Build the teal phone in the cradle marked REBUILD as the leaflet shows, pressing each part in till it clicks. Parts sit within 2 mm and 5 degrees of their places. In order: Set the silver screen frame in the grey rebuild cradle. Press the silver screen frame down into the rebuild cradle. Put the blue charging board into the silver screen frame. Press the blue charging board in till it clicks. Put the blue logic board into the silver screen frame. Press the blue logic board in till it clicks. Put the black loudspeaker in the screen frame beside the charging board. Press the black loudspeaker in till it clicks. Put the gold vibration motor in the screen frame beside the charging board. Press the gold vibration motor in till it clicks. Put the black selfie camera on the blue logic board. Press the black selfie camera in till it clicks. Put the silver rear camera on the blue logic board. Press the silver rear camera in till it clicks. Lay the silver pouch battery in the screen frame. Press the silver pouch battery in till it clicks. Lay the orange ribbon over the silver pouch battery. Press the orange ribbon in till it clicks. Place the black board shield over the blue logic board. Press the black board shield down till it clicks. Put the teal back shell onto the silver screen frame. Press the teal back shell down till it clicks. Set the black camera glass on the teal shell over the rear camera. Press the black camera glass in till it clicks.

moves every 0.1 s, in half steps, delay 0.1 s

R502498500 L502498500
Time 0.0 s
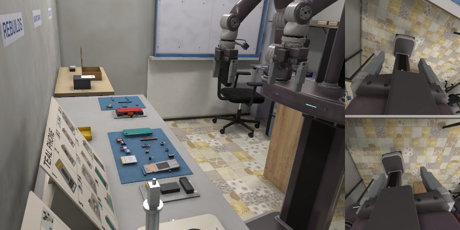C521 R556570536499600500451500587094e606468555 L595559470501600500451500587094e655467478

B502498499
B507493497
B514485494
R494502503 B522478491
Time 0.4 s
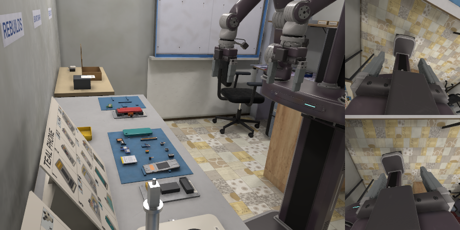C521 R555569537499600500452499587094e605468556 L594558471501600501452500588094e653467478

B528471489
B534465487
B538460485
B542457483
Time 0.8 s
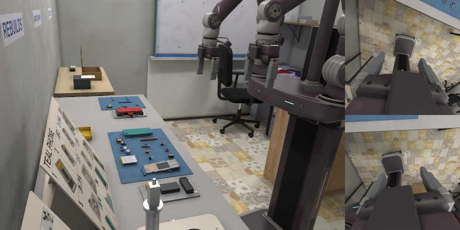C521 R536569546499600500455500589094e590468563 L573559479501600500455500589094e635467483

B544454482
B546452481
B547451481
B546453481
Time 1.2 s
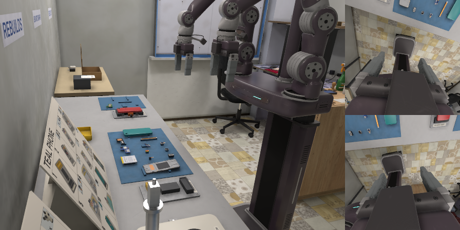C521 R510569562499600500460500592094e565468575 L543559493501600500460500592094e606467493

B543455482
B539459484
B536463485
B531468487
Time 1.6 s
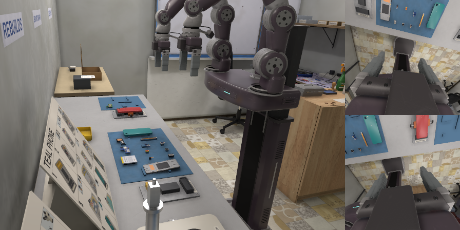C521 R486570578500600500465500594094e542468588 L515559507501600500465500594094e578467504

B526474490
B519481493
B511488495
hold
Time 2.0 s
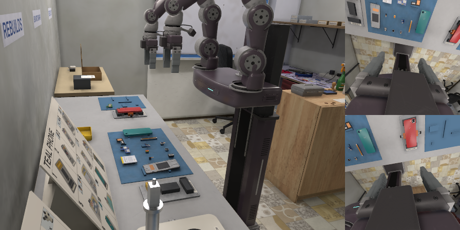C521 R473570588500600500467500595094e528468597 L500559516502600500467500595094e562467512

hold
hold
hold
hold
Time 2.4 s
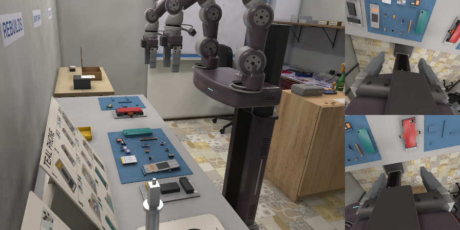C521 R474569588499600500468500595094e527468598 L501559516501600500468500595094e560467513

hold
hold
hold
hold
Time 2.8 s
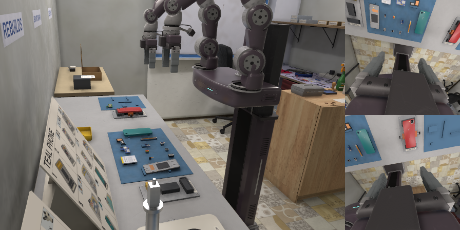C521 R473570588500600500468500595094e526468598 L500559516501600500468500595094e560467513

hold
L500520482500500500473
L499544464
L499560450500500498500
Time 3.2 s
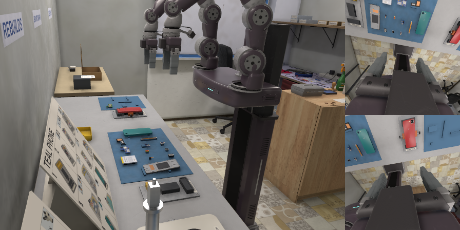C521 R474570588499600500468500595094e526468598 L500562513501600500468500595069e559468512

L498570440500500498500
L497578436500500498500
L498578438500500498500
L498576440
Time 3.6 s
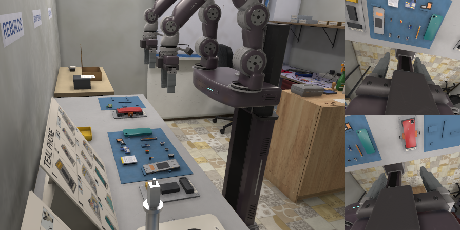C521 R474570588499600500468500595094e526468598 L499578501503600501468500595067e548472508

L500576439500500498500
L500578439
L500580439
L498580440500500500500
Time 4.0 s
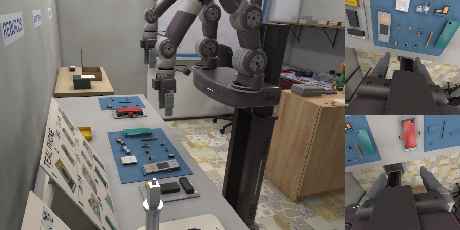C521 R474570588499600500468500595094e526468598 L499593489505600502468500595067e536480500

L498578442500500498500
L500578441
L500580441
L498580444498500498500
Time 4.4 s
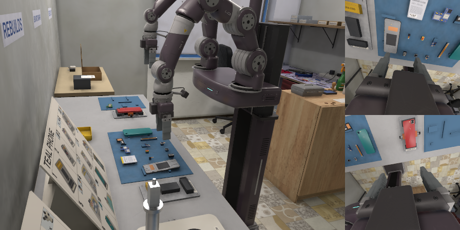C521 R473570588499600500468500595094e526468598 L498613475507600503468499595067e525492489

L499580446
L500566454
L499548466500500500500
L502526482
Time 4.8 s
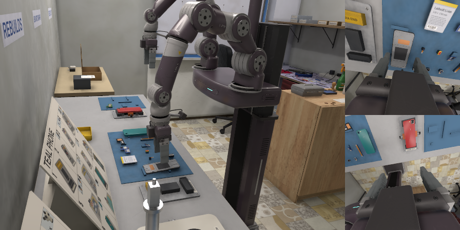C521 R473570588499600500468500595094e527468598 L497627465508600503468500595067e519507479

hold
hold
hold
hold
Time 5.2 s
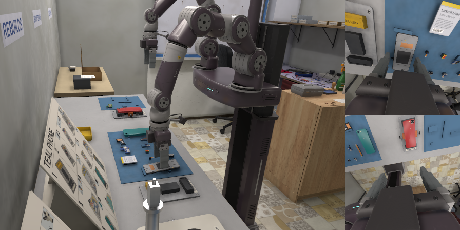C521 R474570588499600500468500595094e527468598 L497631463508600503468500595067e518510476

hold
hold
L500496502
hold
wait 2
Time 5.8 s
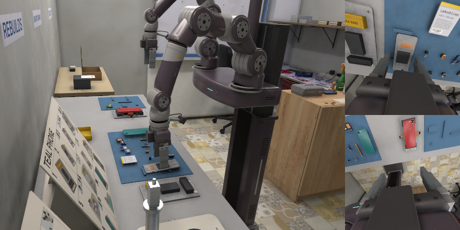C521 R474570588500600500468500595094e527468598 L497630463508600503468500595067e518510477

L505510503
L505522507
L505522505
L503518504500500500500
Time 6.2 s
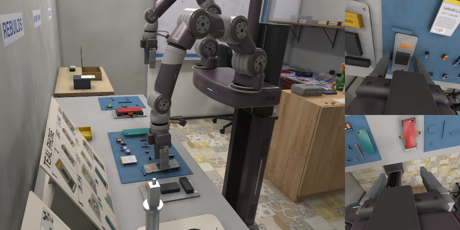C521 R474570588500600500468500595094e527468598 L498634464508600503468500595067e517512476

L502514502
L502510502
L502506500
hold
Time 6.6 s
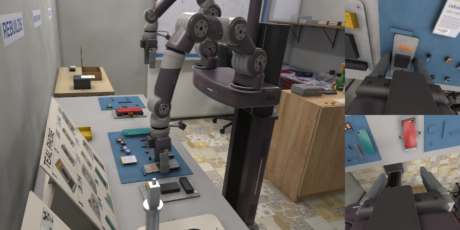C521 R474570588500600500468500595094e527468598 L498637464509600503468500595067e516515476

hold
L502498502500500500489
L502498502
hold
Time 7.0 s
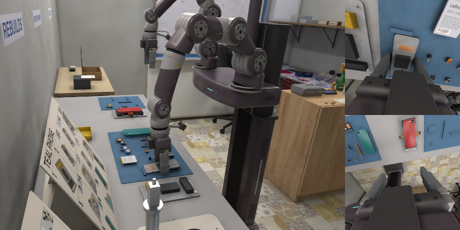C521 R474570588500600500468500595094e527468598 L498637464509600503468500595058e516515476

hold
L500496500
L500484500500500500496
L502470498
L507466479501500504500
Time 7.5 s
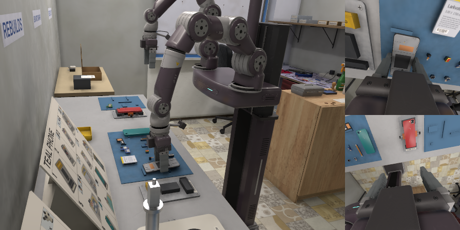C521 R474570588500600500468500595094e527468598 L498635464509600503468500595059e516514476

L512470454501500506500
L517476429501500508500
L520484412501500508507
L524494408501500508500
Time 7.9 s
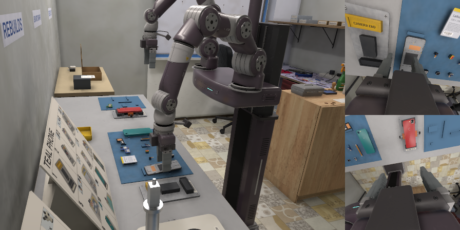C521 R474570588500600500468500595094e527468598 L500629452503600505468497595055e522510471

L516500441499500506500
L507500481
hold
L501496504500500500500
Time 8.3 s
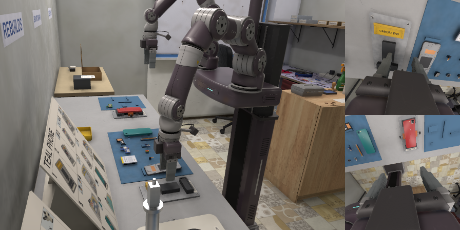C521 R474569587499600500468500595094e527468598 L502629441500600505468495595056e527511463

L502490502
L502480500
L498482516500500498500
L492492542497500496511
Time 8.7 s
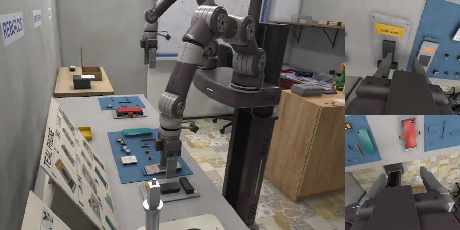C521 R474570587500600500468500595094e527468598 L502627442500600505468495595056e528510464

L486502562497500492500
L484512577499500490500
L484516575499500492500
L488516560499500494500
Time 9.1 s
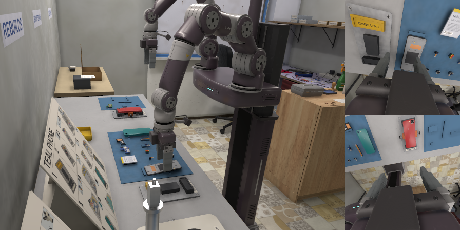C521 R474570588500600500468500595094e527468598 L499628456506600503468499595067e522509471

L495510537499500496500
L500504516
hold
hold
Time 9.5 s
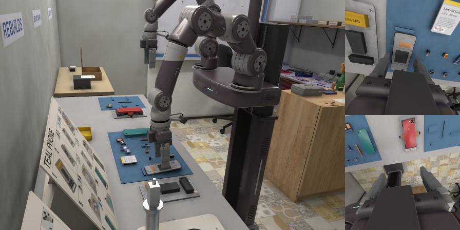C521 R474570588500600500468500595094e527468598 L498630462509600503468500595067e518510476

L502500500
L504518499
L506536499
L504530499
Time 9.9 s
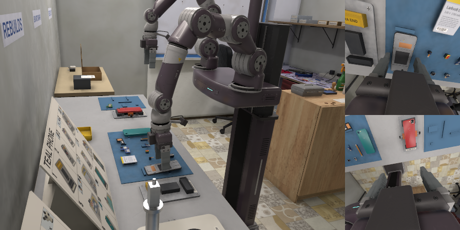C521 R474570588499600500468500595094e527468598 L499633462509600503468500595067e518511476

L504516499
hold
L502500502
L502498502500500498489
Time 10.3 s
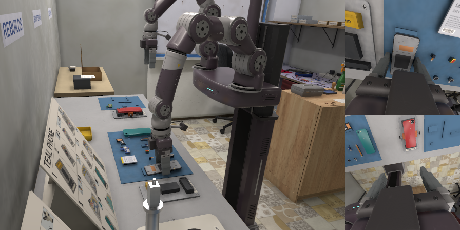C521 R474570588500600500468500595094e527468598 L499637462509600503468500595067e517515475

hold
hold
hold
L500496500500500500496
L500486500
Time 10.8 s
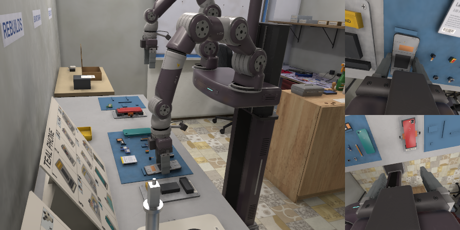C521 R474570588500600500468500595094e527468598 L499637462510600503468500595058e517515475

L502472498
L507468481501500504500
L510470456501500506500
L513478434501500508500
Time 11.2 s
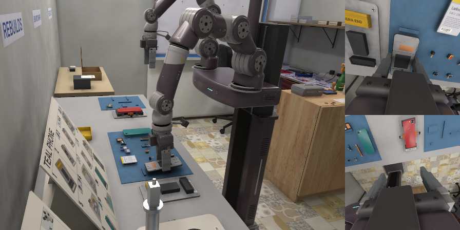C521 R473570588500600500468500595094e527468598 L499632460508600503468500595058e519512474

L517484419501500510500
L521494414501500510500
L519500415499498510500
L515504429499498508500
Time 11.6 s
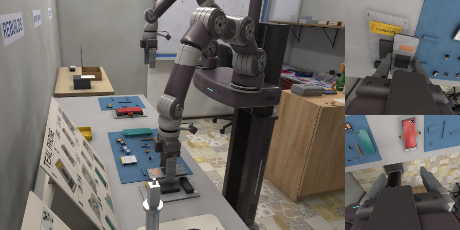C521 R474570588500600500468500595094e527468598 L503629441500600505468495595058e526511464

L511506446499500506500
L506504473
L503500494500500502500
hold
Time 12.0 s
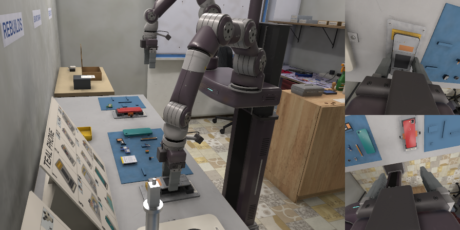C521 R474569587499600500468500595094e527468598 L504631431496600505468494594058e531515458

hold
hold
hold
L499506504
L499514506
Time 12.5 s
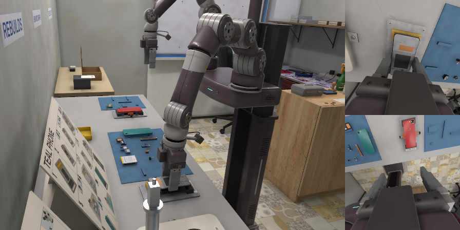C521 R474570588499600500468500595094e527468598 L504631431496600506468493594058e531515457

L503512506
L506504503
L506500499500500498500
L504500497499500494500
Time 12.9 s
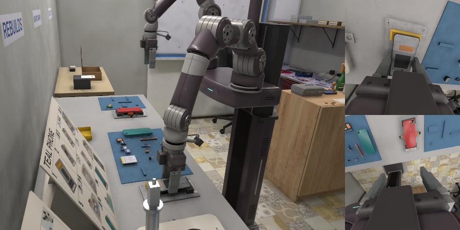C521 R474570587500600500468500595094e527468598 L504633432496600506468493594058e530517457

L504502499495500493500
L502502500489500495510
L500500502492500499505
hold
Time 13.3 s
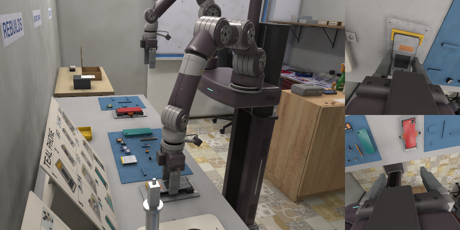C521 R474570588500600500468500595094e527468598 L505634431500600502468498595068e529517458

hold
L500496502
L500488502
L502480502
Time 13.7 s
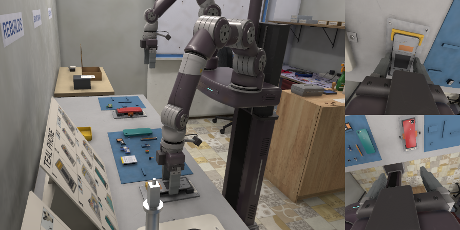C521 R474570587499600500468500595094e527468598 L505634431500600501468499595063e529517458

L506484503
L509492505
L507498505
hold
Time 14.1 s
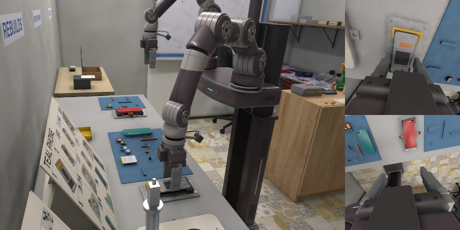C521 R474570588499600500468500595094e527468598 L506631432500600501468499595063e530514459

hold
L502498502500500500463
hold
hold
hold
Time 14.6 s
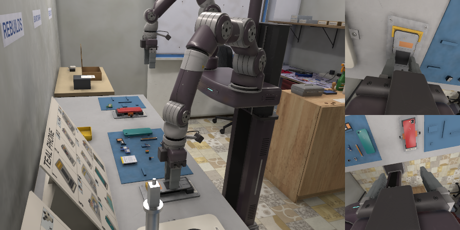C521 R474570588500600500468500595094e527468598 L506631432500600501468499595027e530514459

L500500502
L500502502
L500506502
L502510502
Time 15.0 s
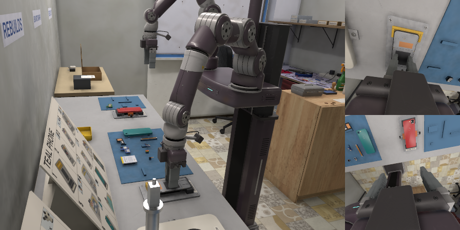C521 R474570588499600500468500595094e527468598 L506632432500600501468499595026e530515459

L502508502
hold
hold
L502502500
L502500500
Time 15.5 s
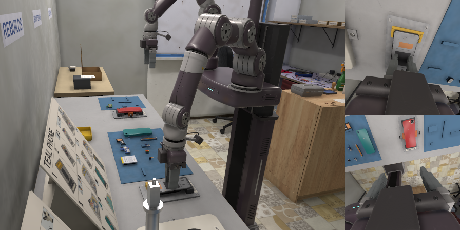C521 R474570588500600500468500595094e526468598 L506633432500600501468499595026e529516459

hold
hold
L502488502
L501478506
L493480525499498504500
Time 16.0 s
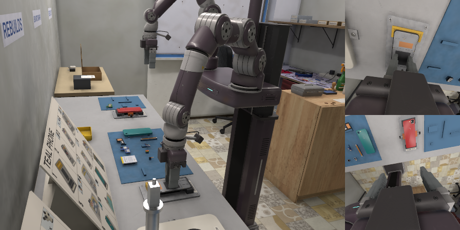C521 R474570587500600500468500595094e527468598 L506631432500600501468499595026e530515459

L485486551497498508500
L478488576495496511500
L472490591496494513500
L470492593498494514500
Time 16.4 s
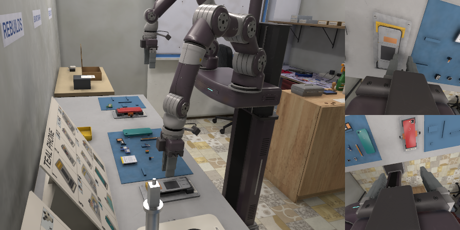C521 R474570588500600500468500595094e527468598 L502628444494600498465500594026e528509465

L470492593498496514500
L473494595496496515500
L471494595496494515500
L471496595498496514500
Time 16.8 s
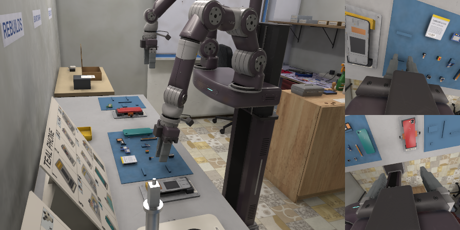C521 R474570588500600500468500595094e527468598 L496628465484598494461500592026e526506479

L471498595498496516500
L471498595498494516500
L470500593498496514500
L471502595498496514500
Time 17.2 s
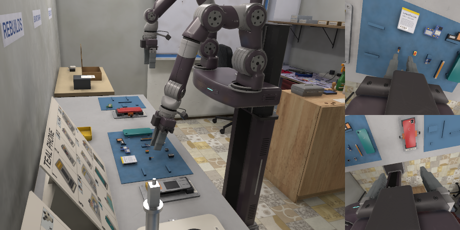C521 R474570588500600500468500595094e526468598 L490628485473596489458498591026e531508497

L470502593498496516500
L474502578500496514500
L482502559499498510500
L490502534
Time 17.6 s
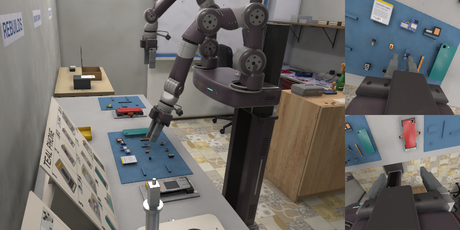C521 R474570588500600500468500595094e526468598 L485629502465593486455496589026e532511510

hold
L500498502502500502500
hold
hold
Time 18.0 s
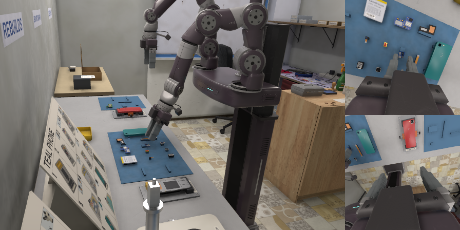C521 R473570588500600500468500595094e526468598 L484629505463592486455495589026e532512513

L495514495
L488530489
L489530491
L493520495
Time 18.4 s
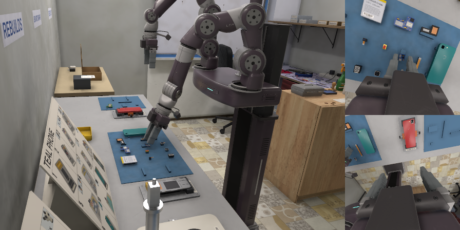C521 R474570588499600500468500595094e526468598 L482633504463592486455495589026e530515512

L498512498
L498508498
hold
L500500500
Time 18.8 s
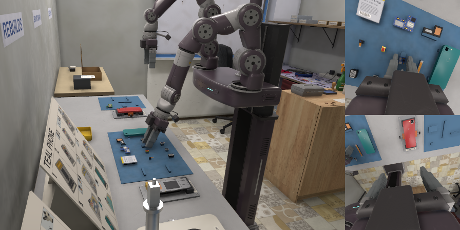C521 R474570588500600500468500595094e526468598 L481636503463592486455495589026e529519512

hold
L502498500500500500497
hold
L502498500500500500497
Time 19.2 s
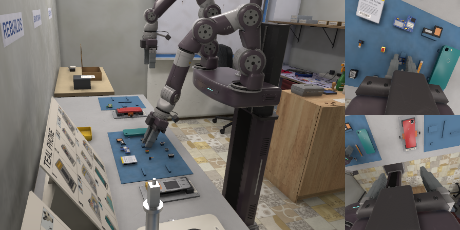C521 R474570588500600500468500595094e526468598 L481636503463592486455495589023e529519512

hold
L502498500500500500497
hold
L502500500500500500497
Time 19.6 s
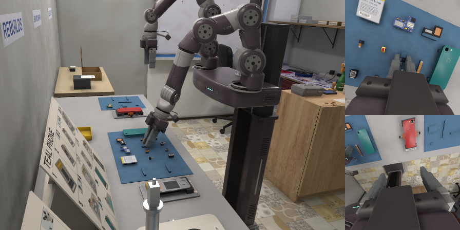C521 R474570588500600500468500595094e526468598 L481636503463592486455495589019e529519512

hold
L502490500
L502474500
L507466489500500498500
L518466469501502496500
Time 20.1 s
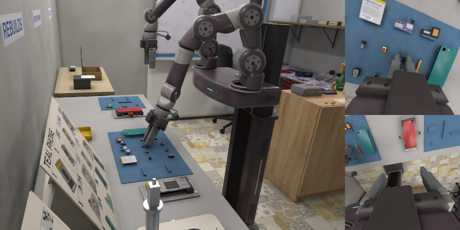C521 R473570588500600500468500595094e526468598 L481633503464592486455495589018e529517511

L529472446503504492500
L538482426502504488500
L545488415504504485500
L546492411504504485500
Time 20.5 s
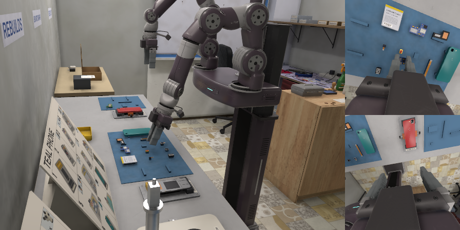C521 R474570588500600500468500595094e526468598 L487628490470595490457496590018e532510504

L548496411502504486500
L549500413502506484500
L549502413502506484500
L549504413504504485500
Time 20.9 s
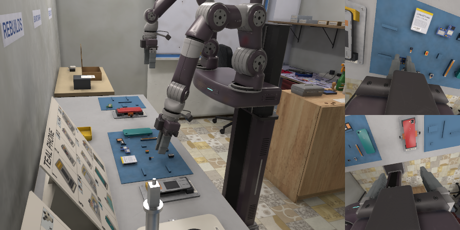C521 R474570588499600500468500595094e526468598 L497627471480598494461498592018e532507490

L551504412504504485500
L551504412502506484500
L551506412502506484500
L549508415502504484500
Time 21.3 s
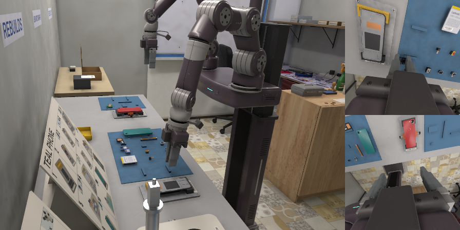C521 R474570588499600500468500595094e527468598 L506627452490600498465498594018e531505473

L546508421502504486500
L536506437500504488500
L525504458499502492500
L512500482
